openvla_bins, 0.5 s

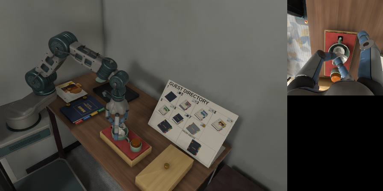R -140 144 1052, -13 82 56, 99 6 14, 0, tips 0 -7 156, 97 0 156, 0 8 157, -99 0 155. Base. Camera 1651, 7 -81 -59

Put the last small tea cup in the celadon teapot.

126 151 144 128 128 128 0 128 127 129 128 128 128 128 127 127 128 128 128 128 128 128
